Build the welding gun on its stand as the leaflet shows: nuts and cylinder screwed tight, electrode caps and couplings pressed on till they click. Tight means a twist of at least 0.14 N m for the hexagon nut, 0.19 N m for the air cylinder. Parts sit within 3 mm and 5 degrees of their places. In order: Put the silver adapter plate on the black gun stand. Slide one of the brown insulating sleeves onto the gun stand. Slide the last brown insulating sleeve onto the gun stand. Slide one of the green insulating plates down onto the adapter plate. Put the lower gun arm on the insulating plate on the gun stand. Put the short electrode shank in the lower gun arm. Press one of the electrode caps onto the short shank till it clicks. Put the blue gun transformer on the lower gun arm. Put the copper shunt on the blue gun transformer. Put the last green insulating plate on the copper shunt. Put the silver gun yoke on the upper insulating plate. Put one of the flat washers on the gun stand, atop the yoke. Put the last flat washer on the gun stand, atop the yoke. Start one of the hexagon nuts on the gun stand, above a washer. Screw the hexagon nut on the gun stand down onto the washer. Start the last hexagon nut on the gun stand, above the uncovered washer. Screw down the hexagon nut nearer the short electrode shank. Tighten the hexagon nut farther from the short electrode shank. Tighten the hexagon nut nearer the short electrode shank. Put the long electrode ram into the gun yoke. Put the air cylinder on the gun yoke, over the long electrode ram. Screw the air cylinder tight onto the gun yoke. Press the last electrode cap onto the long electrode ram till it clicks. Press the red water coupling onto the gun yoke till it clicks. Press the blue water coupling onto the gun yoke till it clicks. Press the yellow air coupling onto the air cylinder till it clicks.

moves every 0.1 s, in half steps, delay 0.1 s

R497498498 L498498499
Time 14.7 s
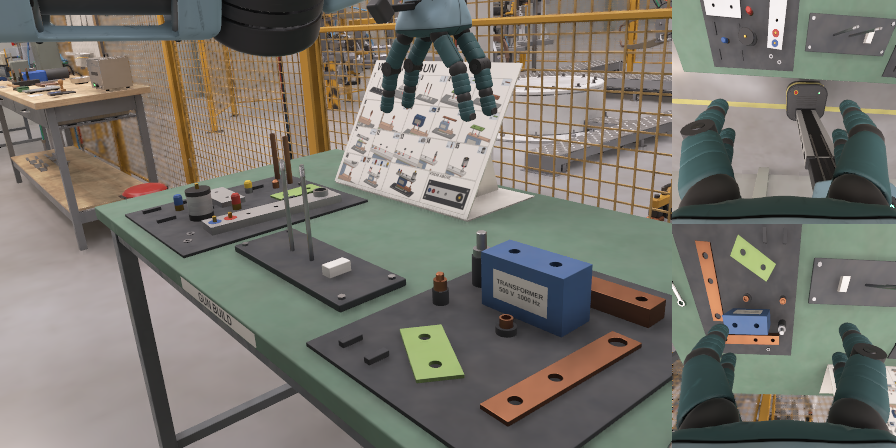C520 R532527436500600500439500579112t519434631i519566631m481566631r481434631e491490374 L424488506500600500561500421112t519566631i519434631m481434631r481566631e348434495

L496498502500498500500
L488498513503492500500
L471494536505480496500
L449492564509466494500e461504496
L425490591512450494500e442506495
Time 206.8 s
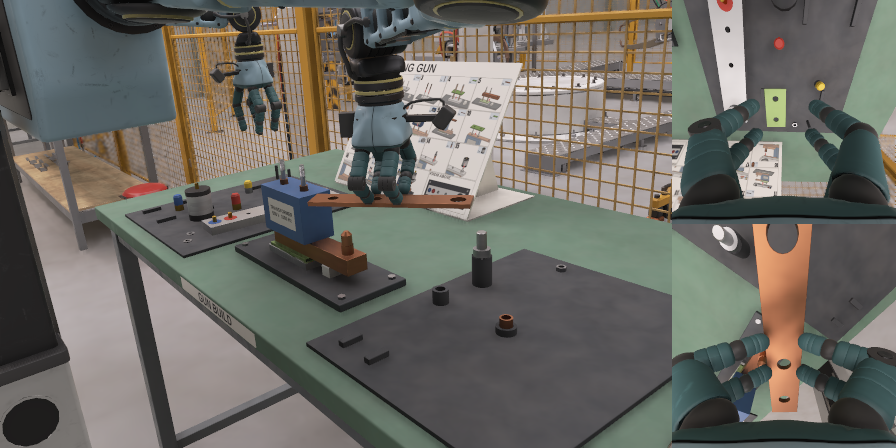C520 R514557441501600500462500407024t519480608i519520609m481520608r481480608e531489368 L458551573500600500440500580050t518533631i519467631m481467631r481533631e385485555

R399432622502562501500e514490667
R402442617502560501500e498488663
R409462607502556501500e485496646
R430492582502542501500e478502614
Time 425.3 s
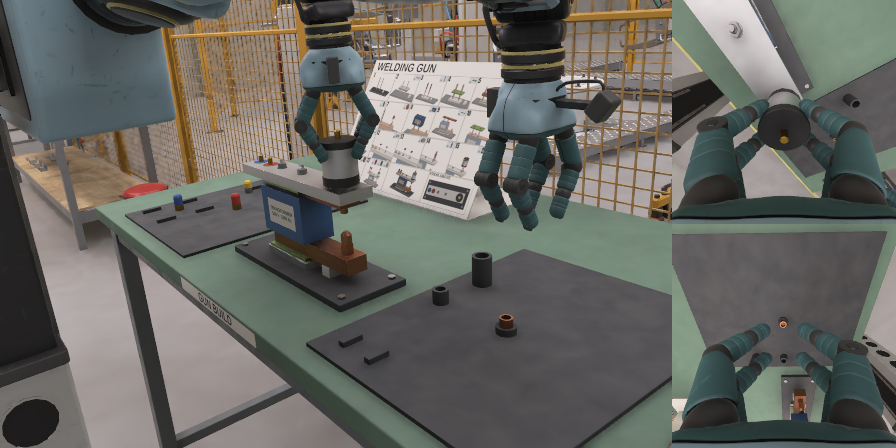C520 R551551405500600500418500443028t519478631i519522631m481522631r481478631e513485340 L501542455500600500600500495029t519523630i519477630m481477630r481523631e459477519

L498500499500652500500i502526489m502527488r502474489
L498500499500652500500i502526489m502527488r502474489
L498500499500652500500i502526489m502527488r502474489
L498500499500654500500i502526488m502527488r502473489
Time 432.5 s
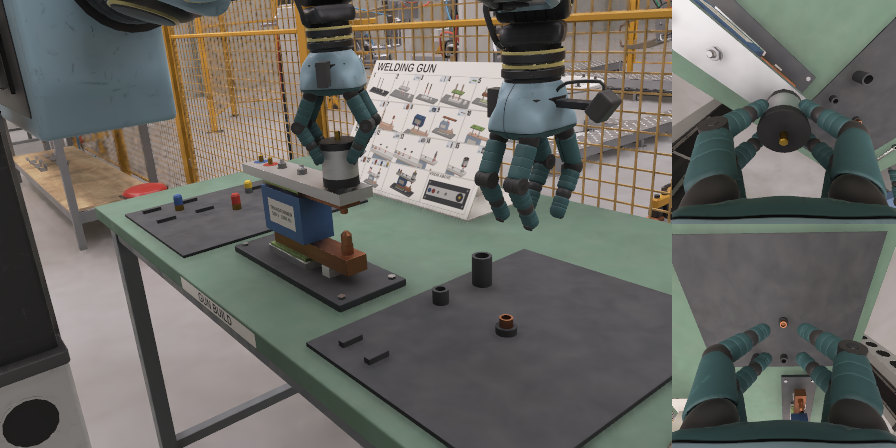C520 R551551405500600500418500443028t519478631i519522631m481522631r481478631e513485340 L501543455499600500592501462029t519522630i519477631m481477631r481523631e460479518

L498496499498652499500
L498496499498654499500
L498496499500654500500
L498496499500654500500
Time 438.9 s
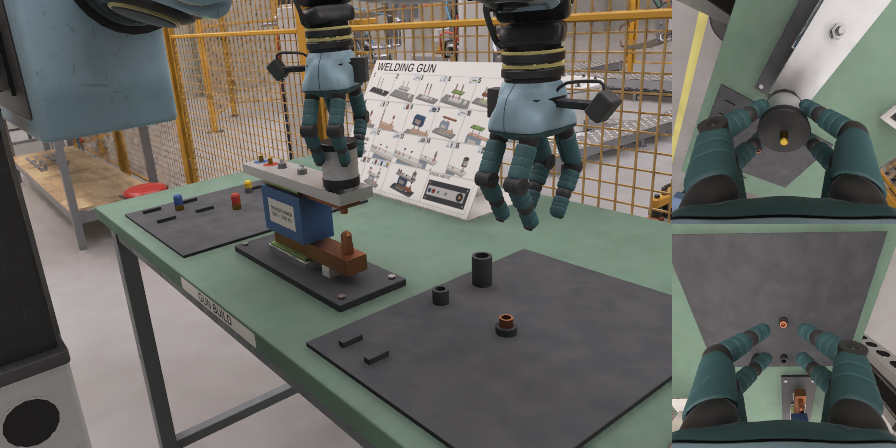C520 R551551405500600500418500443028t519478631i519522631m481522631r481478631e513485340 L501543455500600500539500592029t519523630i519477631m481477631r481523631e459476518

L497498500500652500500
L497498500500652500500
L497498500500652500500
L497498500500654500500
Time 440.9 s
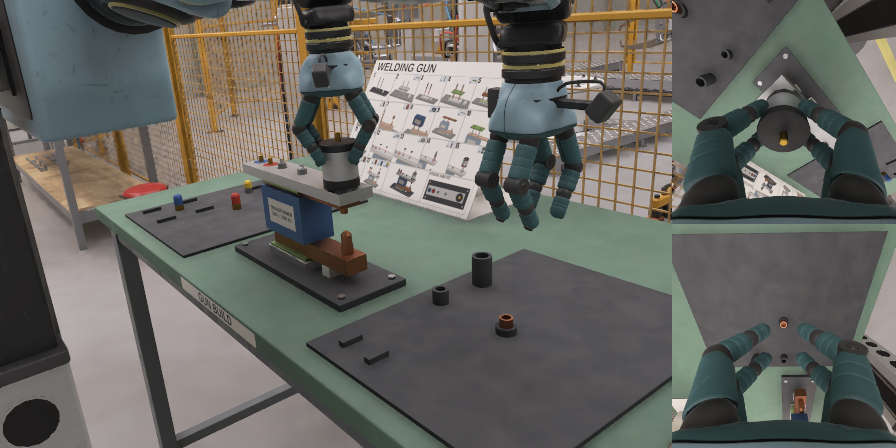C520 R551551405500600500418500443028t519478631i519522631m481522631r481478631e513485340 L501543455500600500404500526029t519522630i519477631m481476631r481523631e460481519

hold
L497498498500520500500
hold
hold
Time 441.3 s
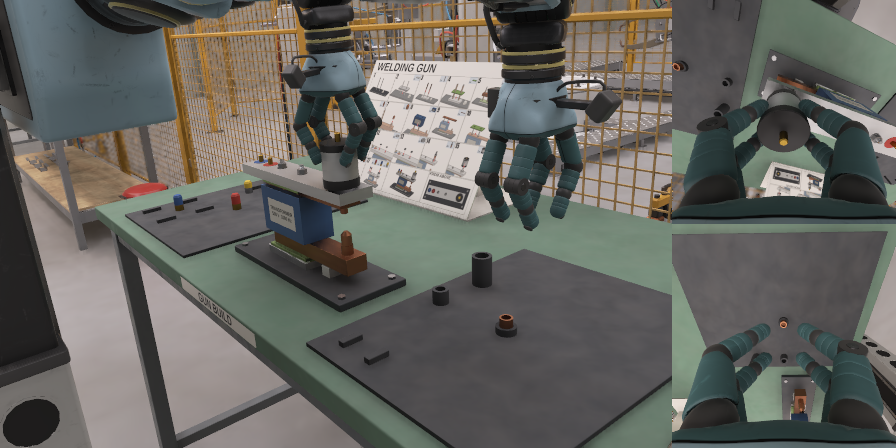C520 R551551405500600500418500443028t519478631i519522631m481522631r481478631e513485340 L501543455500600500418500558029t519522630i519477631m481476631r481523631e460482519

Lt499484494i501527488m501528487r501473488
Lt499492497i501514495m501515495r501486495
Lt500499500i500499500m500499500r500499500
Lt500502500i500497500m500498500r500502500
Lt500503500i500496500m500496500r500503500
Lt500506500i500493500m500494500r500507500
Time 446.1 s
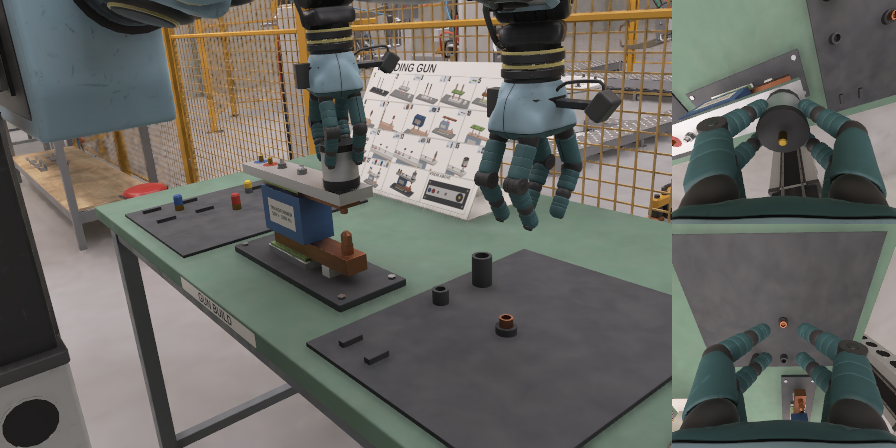C520 R551551405500600500418500443028t519478631i519522631m481522631r481478631e513485340 L501544455500600500515501401029t519522630i519476631m481476631r481522631e460481518

L498498499500640500500
L498498499498628499500
L498498499498606499500
L498498499500586500500
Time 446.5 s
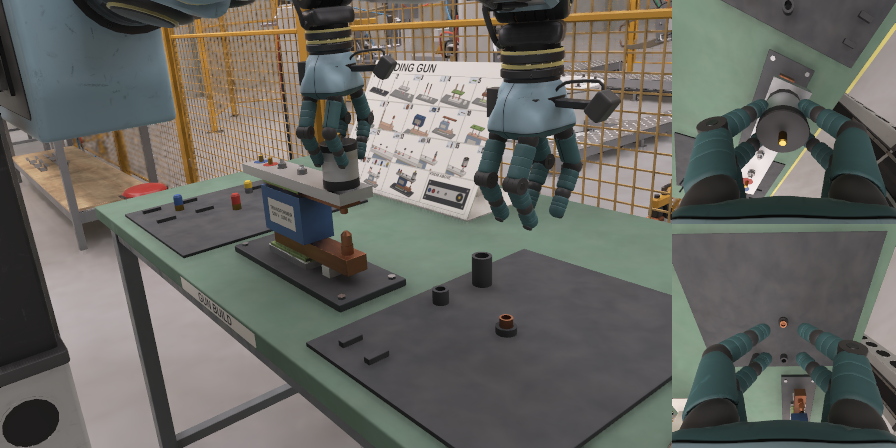C520 R551551405500600500418500443028t519478631i519522631m481522631r481478631e513485340 L501544455500600501440500420029t519522630i519476631m481476631r481522631e460481518

L498498499500574500500
L498498499499570502500
L498498499499568502500
L498498499500556500500
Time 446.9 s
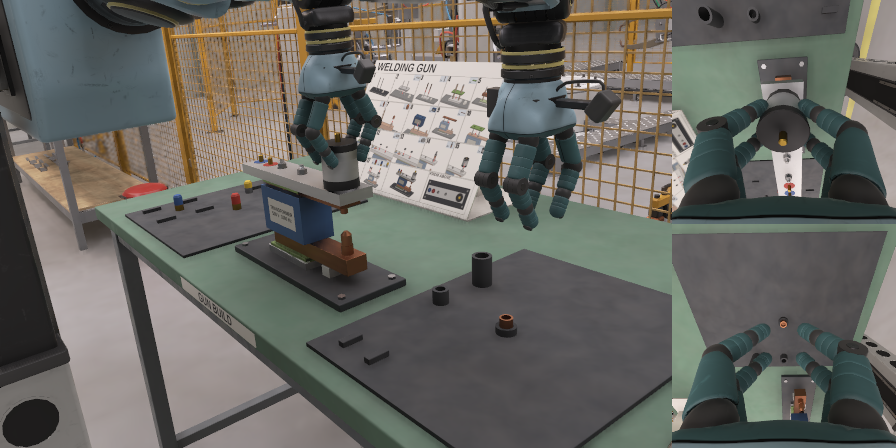C520 R551551405500600500418500443028t519478631i519522631m481522631r481478631e513485340 L501544455500600500412500453029t519522630i519476631m481476631r481523631e460482518

L498496499500536500500
hold
Lt498483494i501528487m501526488r501472488
hold
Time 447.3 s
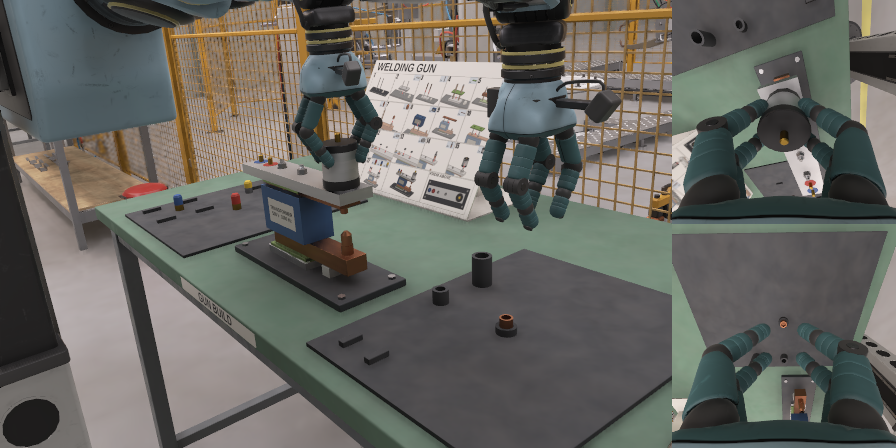C520 R551551405500600500418500443028t519478631i519522631m481522631r481478631e513485340 L501544455500600501405500470029t521521630i519476631m481478631r481523631e460482518

hold
Lt499491497i501515495m501513495r501485495
Lt500499500i500500501m500500501r500501500
Lt500502500i500498500m500498500r500502500
Lt500504500i500496500m500496500r500504500
L497498498t499511500i500490500m500489500r500509500
Lt499516500i500488500m500485499r500513500
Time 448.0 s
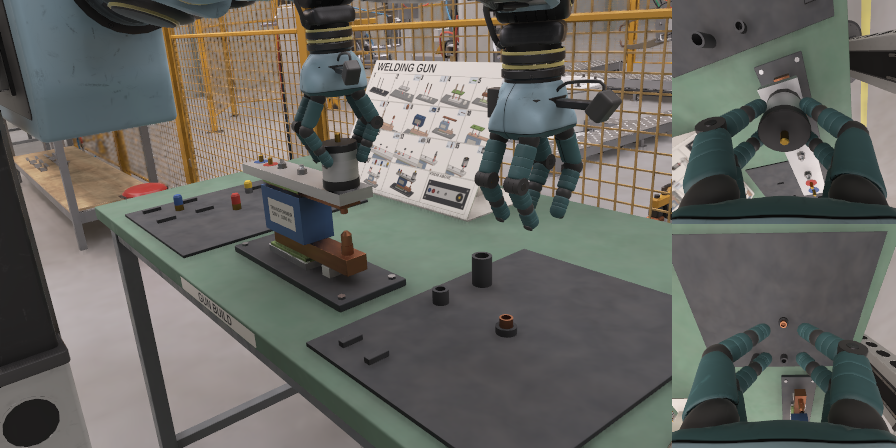C520 R551551405500600500418500443028t519478631i519522631m481522631r481478631e513485340 L501543455500600501404500471034t521524630i519474631m481475631r481527631e460482518

L496500499t498511500i500491500r500510500
Lt498505500m500494500r500505500
hold
hold
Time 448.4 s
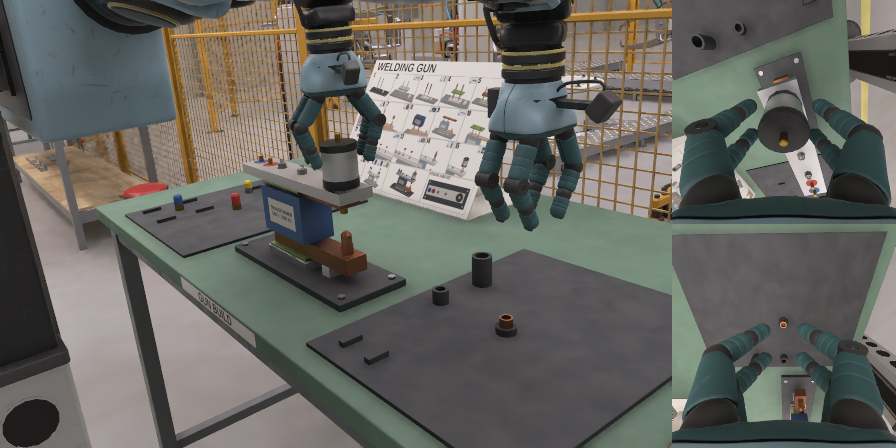C520 R551551405500600500418500443028t519478631i519522631m481522631r481478631e513485340 L501543455500600501404500472058t519537631i519463631m481462631r481537631e460482518

L497494500m500501500
L497484500m500501500
L497468500
L497450500
L496448502
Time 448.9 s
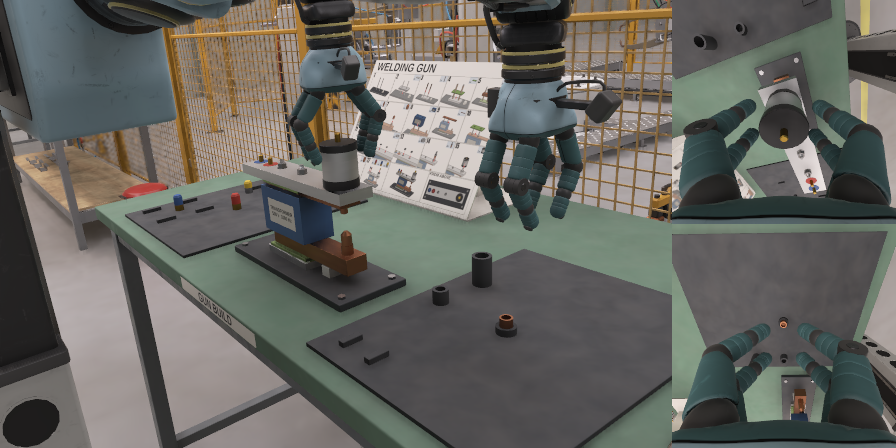C520 R551551405500600500418500443028t519478631i519522631m481522631r481478631e513485340 L501541455500600500404500472058t519537631i519463631m481463631r481537631e460481518

L497464500
L496484499
hold
hold
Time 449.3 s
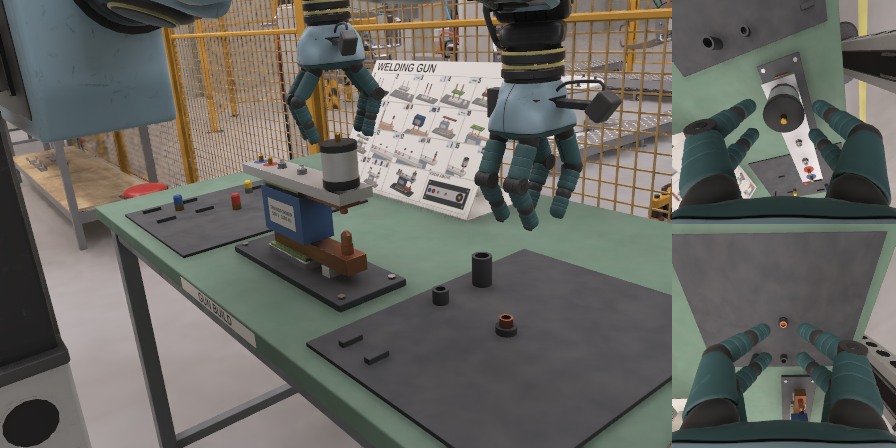C520 R551551405500600500418500443028t519478631i519522631m481522631r481478631e513485340 L501535455500600500404500472058t519537631i519463631m481463631r481537631e459478519

hold
R491528509 L491482513500496500500
R487560515 L479470529500492500500t500494500i500506500m500506500r500494500
R486602517 L457478568500480500500t500488500i500512500m500512500r500488500
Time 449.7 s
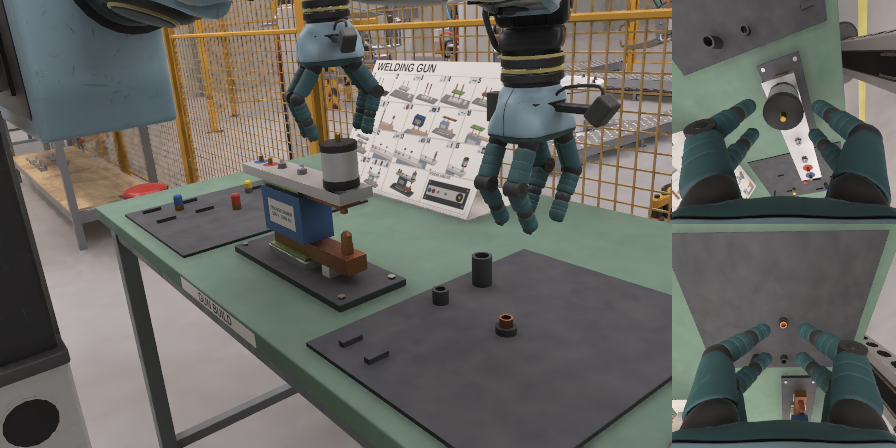C520 R551554406500600500418500443028t519478631i519522631m481522631r481478631e513486340 L501533455500600501404500471058t519537631i519463631m481463631r481537631e459477519

R490626510 L435502606500468500500t500488500i500512500m500512500r500488500
R494622505 L419518632500460500500t500497500i500504499m500505499r500495499
R493600503 L412526641500458500500t500489497i500518495m500518495r500482495
R494562501 L410528642500456503500t500497500i500506499m500506499r500494499e375508605
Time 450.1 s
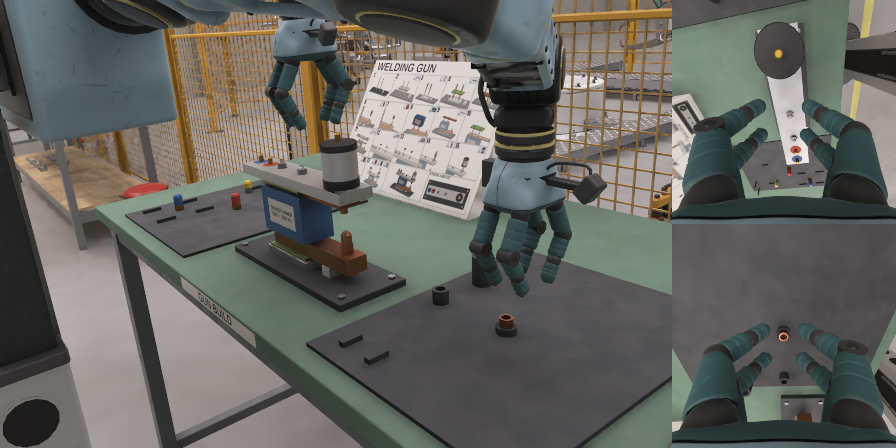C520 R550573408499600499418499443028t519478631i519522631m481522631r481478631e516490344 L491533473501600500411501455037t519527631i519473631m481473631r481527631e449477533

L410530642500456503500t500487496i500519494m500519494r500481494
R497508498 L410530642500456503500t500499501i500502501m500502501r500498501
L410530642500456503500t500503501i500494502m500494502r500506502
L411530643500456503500t500507503i500489504m500489504
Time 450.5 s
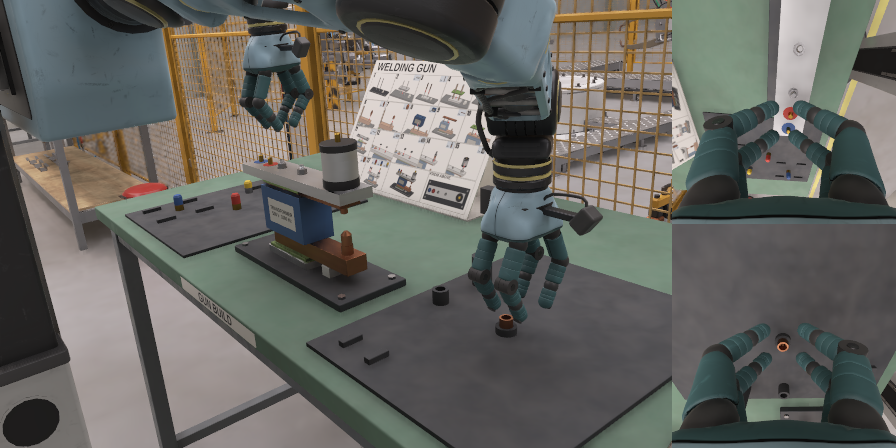C520 R550579408500600500418500443028t519478631i519522631m481522631r481478631e517493346 L477538497501600500425501434015t519518629i519487628m481487628r481514628e426479550

L411530643502456501500
L411530643502456501500r500504501
L410530642503456502500
L410530642502456504500
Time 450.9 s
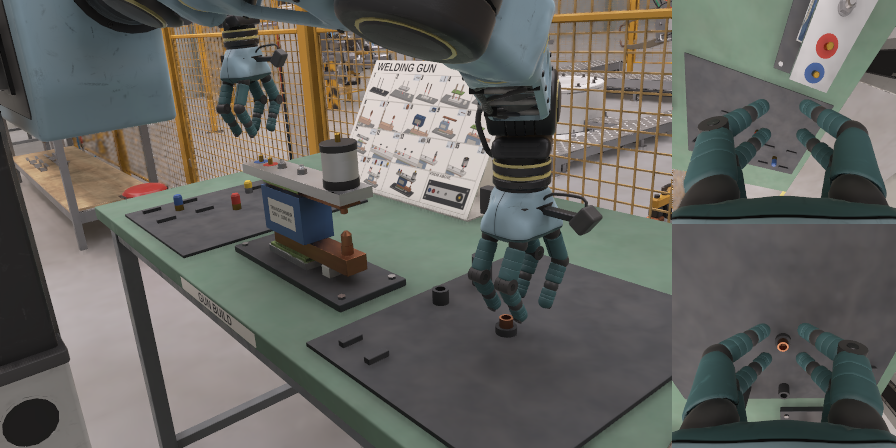C520 R550579408500600500418500443028t519478631i519522631m481522631r481478631e517493346 L462543521501600499444500417031t519524631i519477631m481477631r481523631e397482556

L411530643502456501500
L411530643502456501500
L412530641502458501500
L425524621503464502500
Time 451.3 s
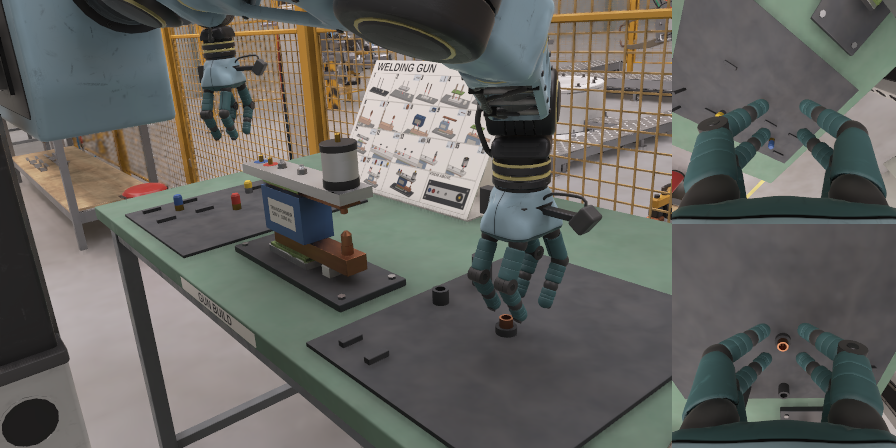C520 R550579408500600500418500443028t519478631i519522631m481522631r481478631e517493346 L448548545501600499467500406031t519524631i519477631m481477631r481523631e374484552

L439520594503472502500
L461512558502482501500
hold
hold
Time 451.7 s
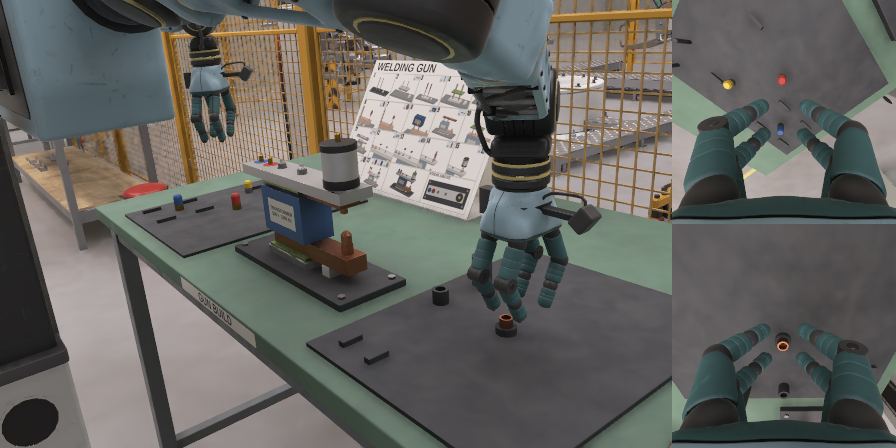C520 R549579408500600500418500443028t519478631i519522631m481522631r481478631e517493346 L439551560500600500482500402031t519524631i519477631m481476631r481523631e364485547

hold
L498498499502500501500
hold
hold
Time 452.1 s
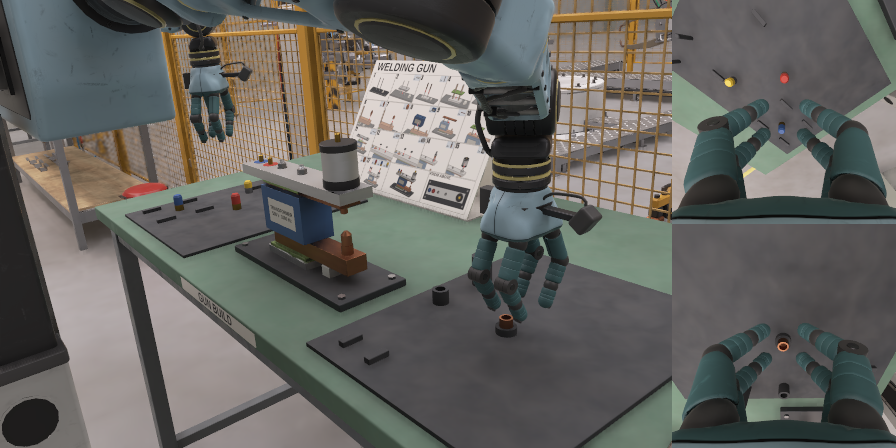C520 R550579408500600500418500443028t519478631i519522631m481522631r481478631e517493346 L438551560500600500483500401031t519524631i519477631m481476631r481523631e364485547

hold
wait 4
R499516502502498501500
R499532502e509506511
R499538502
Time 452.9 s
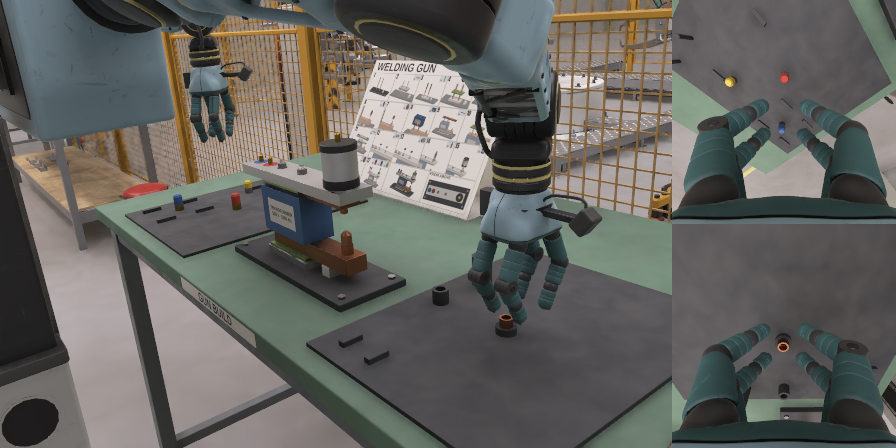C520 R550580408500600500418500442028t519478631i519522631m481522631r481478631e518493346 L438551560500600500483500401031t519524631i519477631m481476631r481523631e364485547

R500534500 L498500499
R500524500501500498500
R498516499
hold
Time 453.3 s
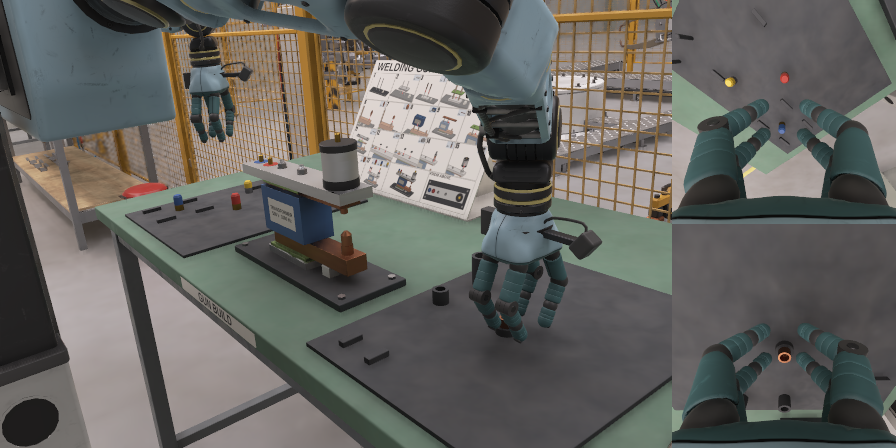C520 R550586408499600500419500442028t519478631i519522631m481522631r481478631e519494348 L438551560500600500483500401031t519524631i519477631m481476631r481523631e364485547

R497504498
hold
Rt500505500i500494500m500496500r500505500
hold
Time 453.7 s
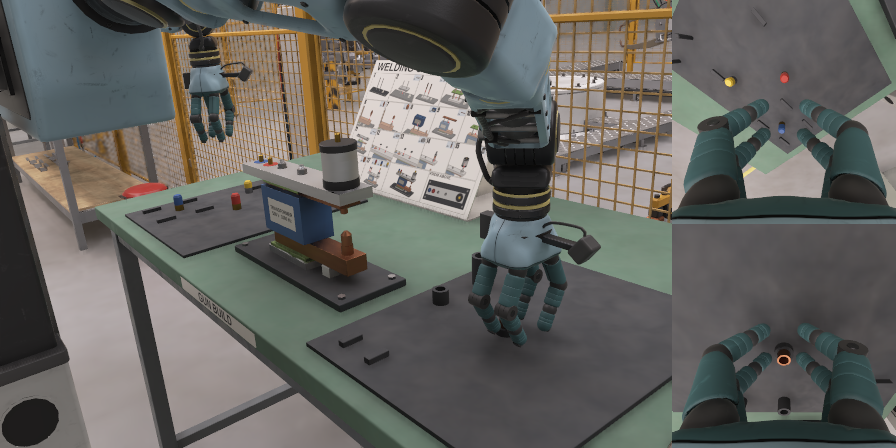C520 R550587408500600501418500442028t519478631i519522631m481522631r481478631e519495348 L438551560500600500483500401031t519524631i519477631m481476631r481523631e364485547

Rt500505500i500494500m500496500
Rt500505500i500494500m500496500r500505500
Rt500505500i500494500m500496500r500504500
Rt500505500i500494500m500496500r500504500
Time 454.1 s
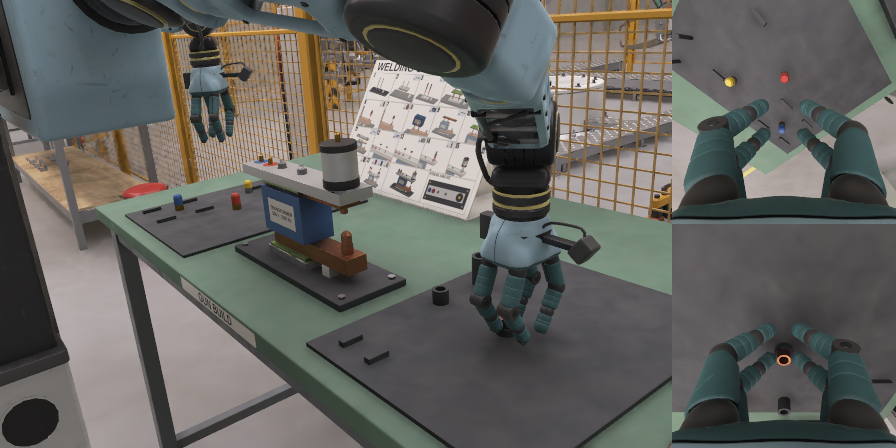C520 R550587408500600501418500442014t519485631i519515631m481517631r481483631e519495348 L438551560500600500483500401031t519524631i519477631m481476631r481523631e364485547

Rt500504500m500496500r500505500
Rm500498500r500499500
Rt500503499i500495498m500496499r500505499
Rt500505497i500491496m500491496r500509496
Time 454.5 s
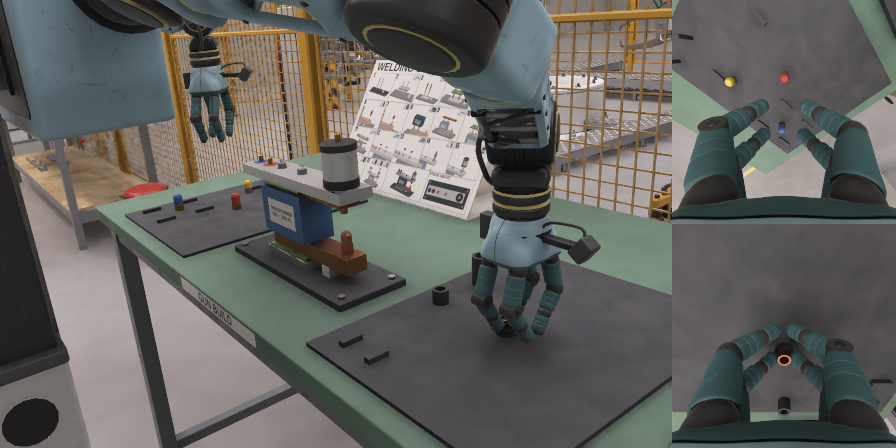C520 R550587408500600501418500442005t519489631i519510631m481515631r481485631e519495348 L438551560500600500483500401031t519524631i519477631m481476631r481523631e364485547

Rt500507496i500488494m500487494r500514494
hold
Rt500504498i500493496m500488495r500512495
hold
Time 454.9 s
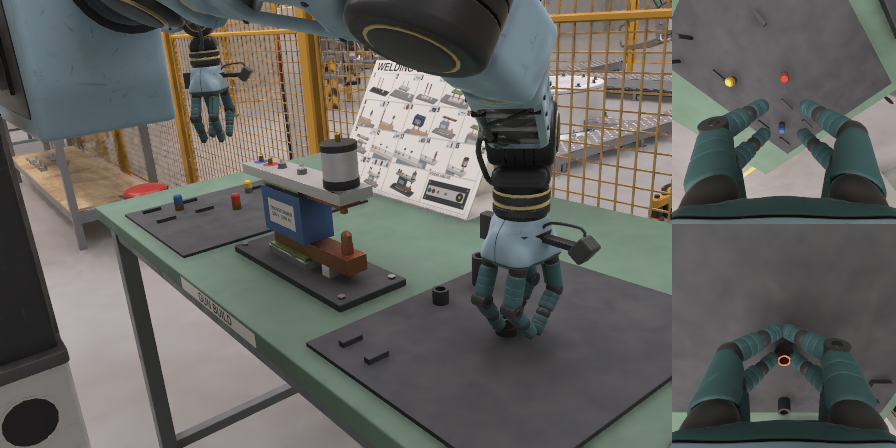C520 R550587408500600501418500442000t519493629i519505629m481514630r481486631e519495348 L438551560500600500483500401031t519524631i519477631m481476631r481523631e364485547

hold
R500490500
R497478500
R485448511
R470420525
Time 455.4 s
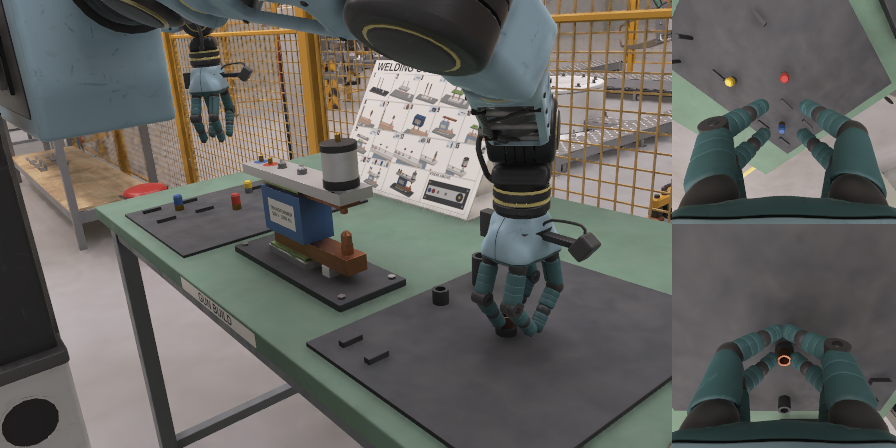C520 R550586408500600501418500442000t519493629i519505629m481514630r481486631e519494348 L438551560500600500483500401031t519524631i519477631m481476631r481523631e364485547

R447398548
R425388565
R412384575
R407382579499500502500
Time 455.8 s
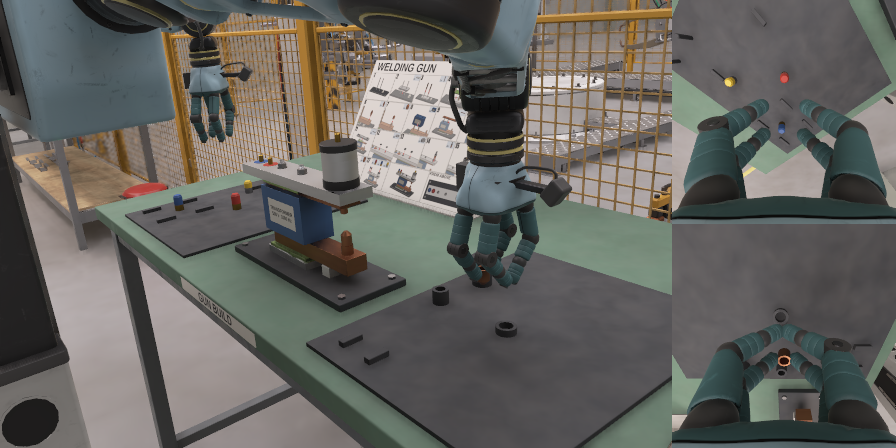C520 R542571415500600501418501442000t519493629i519505629m481514630r481487631e518491346 L438551560500600500483500401031t519524631i519477631m481476631r481523631e364485547

R406384581
R406384581e545494561
R406384581
R406384581
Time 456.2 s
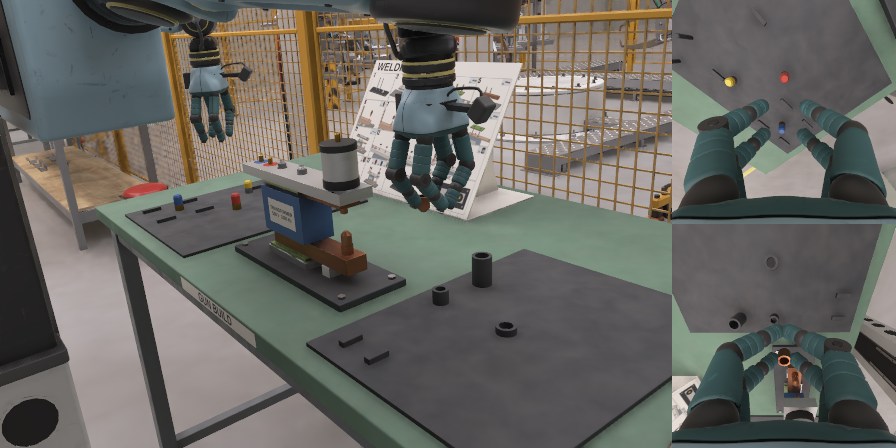C520 R527551429501600501418501443000t519493629i519505629m481513630r481487631e523491352 L438551560500600500483500401031t519524631i519477631m481476631r481523631e364485547

R405384580499500502500
R410394576
R431436556
R456482535
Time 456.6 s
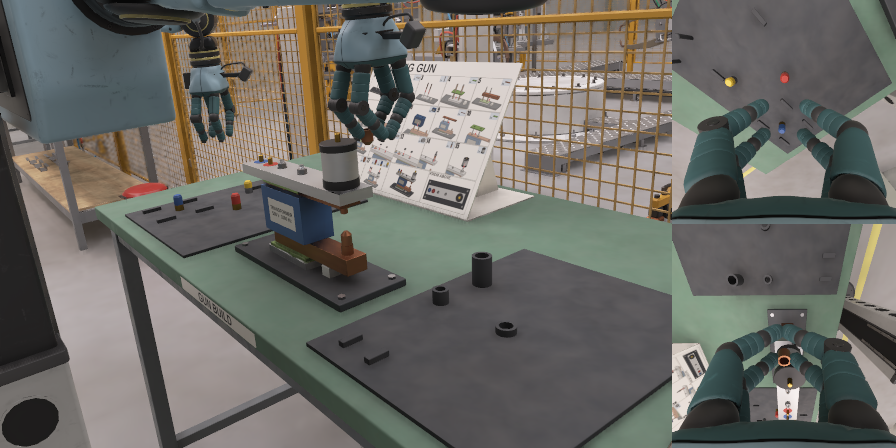C520 R512532442501600500418501443000t519493629i519505629m481513630r481487630e532488369 L438551560500600500483500401031t519524631i519477631m481476631r481523631e364485547

R477506515
hold
hold
hold
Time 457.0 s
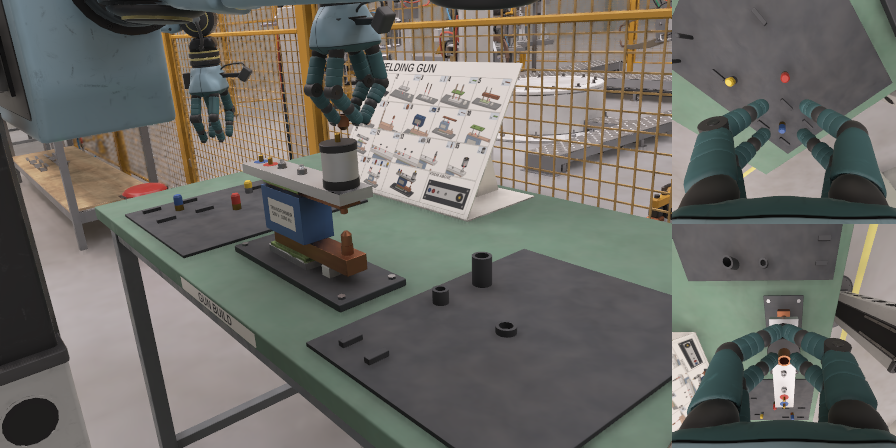C520 R506530447500600500418500443000t519493629i519505629m481513630r481487630e534488377 L438552560500600500483500401031t519524631i519477631m481476631r481523631e364485547

hold
hold
hold
hold
hold
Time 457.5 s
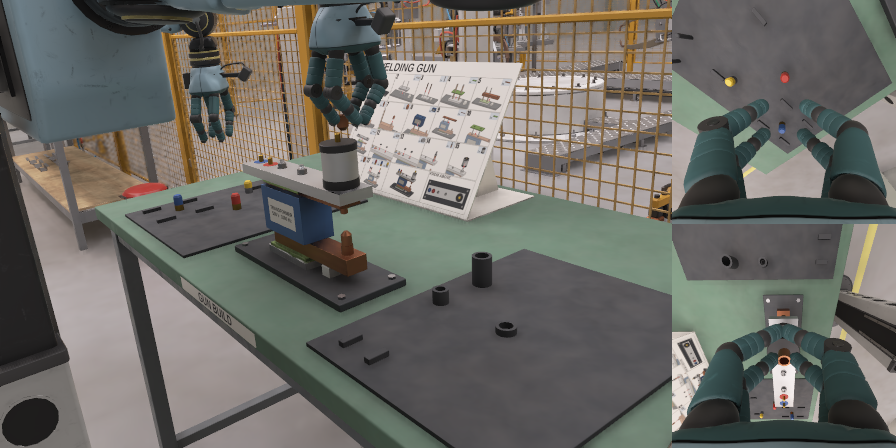C520 R506530447500600500418500443000t519493629i519505629m481513630r481487630e534488377 L438551560500600500483500401031t519524631i519477631m481476631r481523631e364485547

hold
R500508497
R501514498
R501518498
R501518498
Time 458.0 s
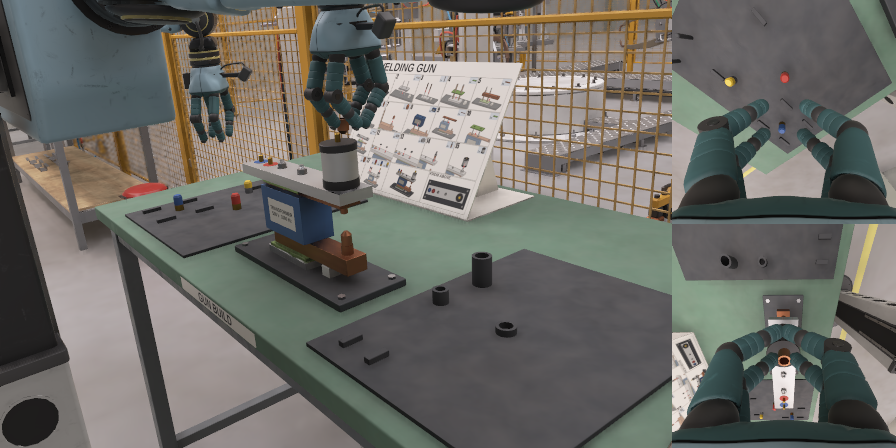C520 R506531447500600500418500443000t519493629i519505629m481513630r481487630e534488377 L438551560500600500483500401031t519524631i519477631m481476631r481523631e364485547

R500514497m500489496
R500512497
hold
R500504497
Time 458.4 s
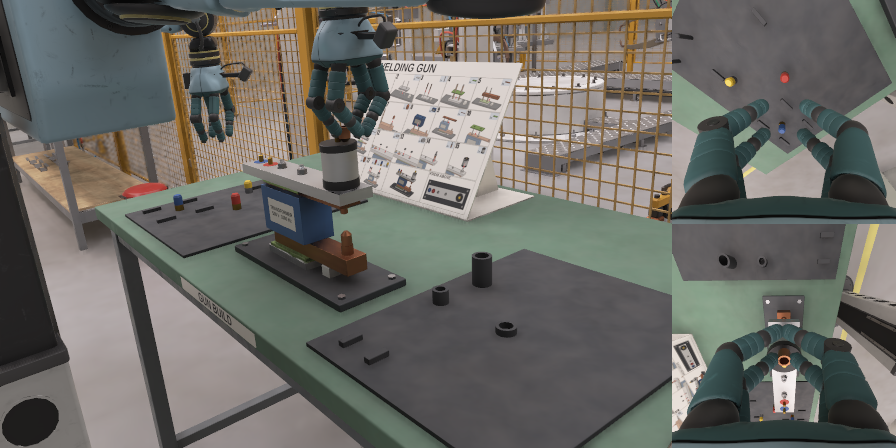C520 R507534448500600500418500443000t519493629i519505629m481513630r481487630e533490377 L438551560500600500483500401031t519524631i519477631m481476631r481523631e364485547

hold
Ri500494497
Rt500499500i500499499m500494497r500506497
Rt500491502i500510502m500503500r500497500
Rt500485502i500517503m500509501r500491501
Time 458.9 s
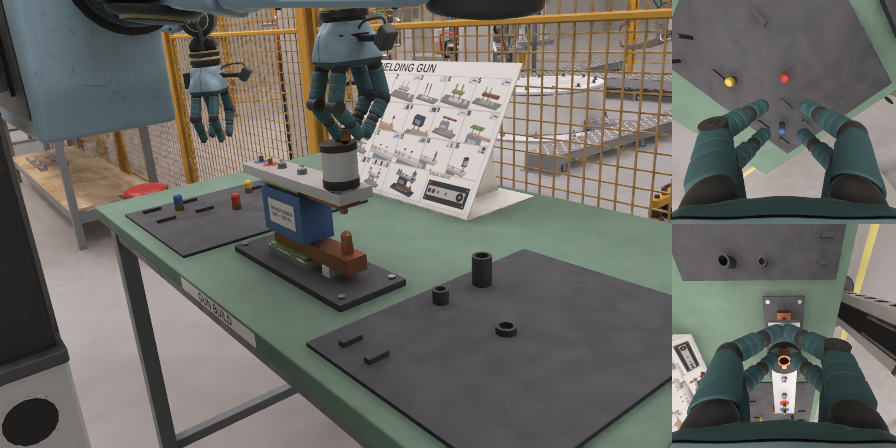C520 R507534447500600500418500443000t519492629i519505629m481513630r481487630e533490376 L438551560500600500483500401031t519524631i519477631m481476631r481523631e364485547

Ri500517502m500510501r500490501
hold
Rt500497500m500504500r500496500
Rm500501500
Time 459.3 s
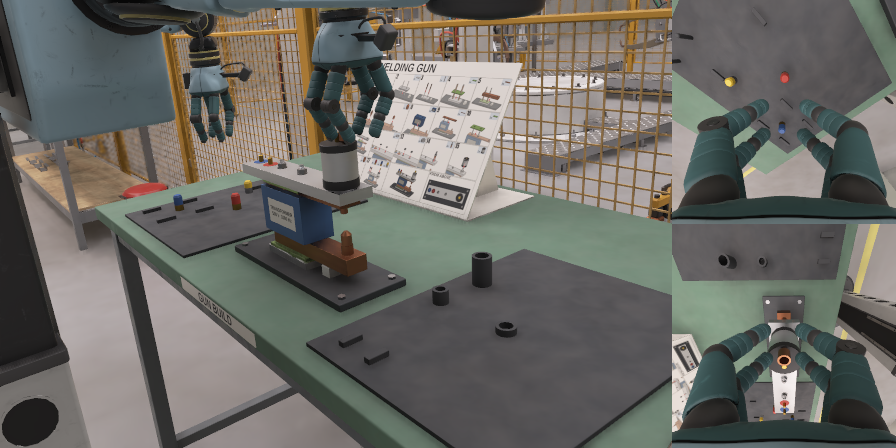C520 R507534447500600500418500443027t519478631i519521631m481522631r481478631e533490376 L438551560500600500483500401031t519524631i519477631m481476631r481523631e364485547

hold
hold
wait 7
R499504494516500512500
R500510493536500525500
